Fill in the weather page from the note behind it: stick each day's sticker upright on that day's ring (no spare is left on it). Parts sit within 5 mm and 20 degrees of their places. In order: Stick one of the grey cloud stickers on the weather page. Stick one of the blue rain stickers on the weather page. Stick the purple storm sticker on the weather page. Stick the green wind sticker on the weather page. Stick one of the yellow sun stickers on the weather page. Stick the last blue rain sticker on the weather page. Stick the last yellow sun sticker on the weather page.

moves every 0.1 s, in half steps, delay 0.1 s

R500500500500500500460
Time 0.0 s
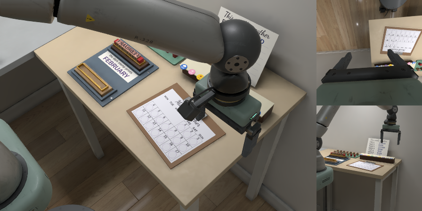C552 R521642339500600500433500574110e436552339

R503502516500490500460
R506502541500474500460
R511506568500456500461
R514512590500442500500
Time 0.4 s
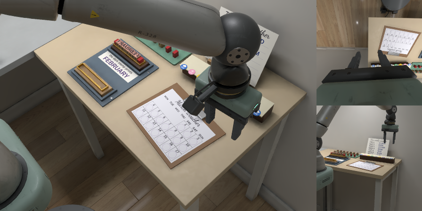C552 R522642345500600500423500564038e437552340

R516518602500434500500
R516522606500432500500
R517526604500432500500
R516530602500430500500
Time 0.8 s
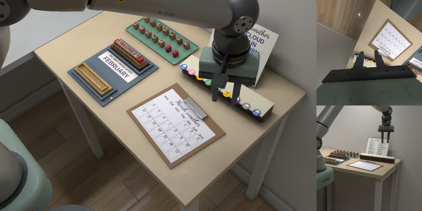C552 R526646367500600500402500520031e443556345

R515538599501432498500
R515544597501432498500
R515550593500432500500
R514556590502432501500
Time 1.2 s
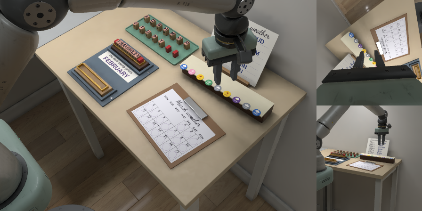C552 R530655389500600500406500467031e451565352

R512554577502440501500
R509546557501452498500
R505530534501470498500
R502512513
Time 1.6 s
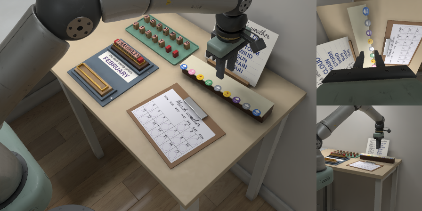C552 R532666404500600500427500432031e459576359

hold
hold
hold
R498504499
R488530498500500500500
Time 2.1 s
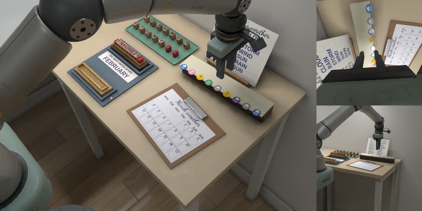C552 R532667404500600500428500430031e460577360

R478558496
R480564497500498500500
R490554498
R496538499
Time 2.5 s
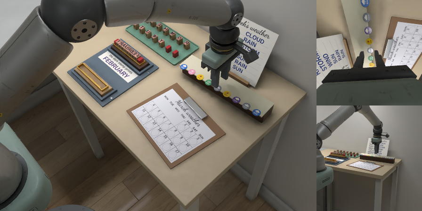C552 R529677404500600500429500430031e460578360

R500524500
R500512500
hold
hold
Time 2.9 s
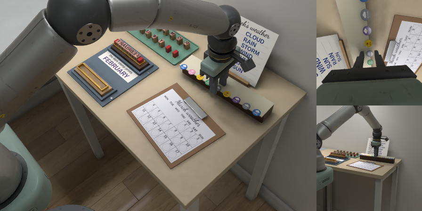C552 R528682404500600500429500430031e462580360

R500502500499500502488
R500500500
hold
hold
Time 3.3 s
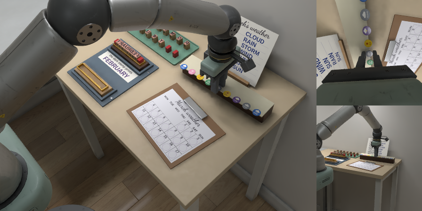C552 R528682404500600500429500430021e462580360

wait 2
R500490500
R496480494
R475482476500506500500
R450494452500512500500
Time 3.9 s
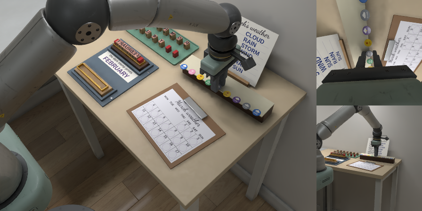C552 R528680403500600500429500430021e461579360

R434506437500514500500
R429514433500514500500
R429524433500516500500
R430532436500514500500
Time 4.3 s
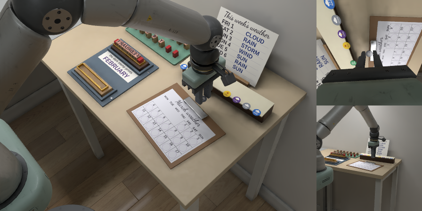C552 R515681391500600500422500437022e453567353

R442536444499512502500
R454532456499512502500
R475520476
hold
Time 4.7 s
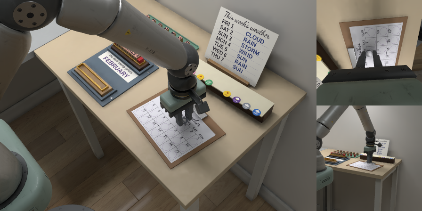C552 R502688379500600500416500445021e449562349

R500500500
hold
R500502500
R500514500
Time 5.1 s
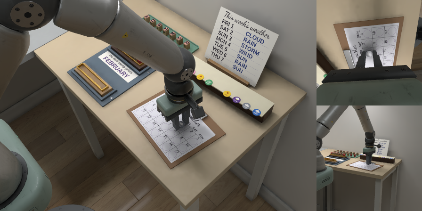C552 R500689378500600500416500446021e449562349

R500522500
R500516500
R500506500500500500508
hold
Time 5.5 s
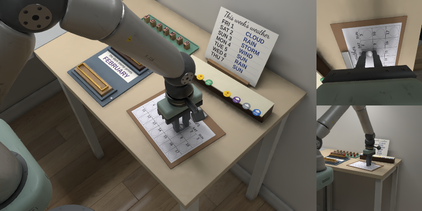C552 R500692378500600500416500446021e450564350

hold
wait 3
R500494500
R500488500
R500490500
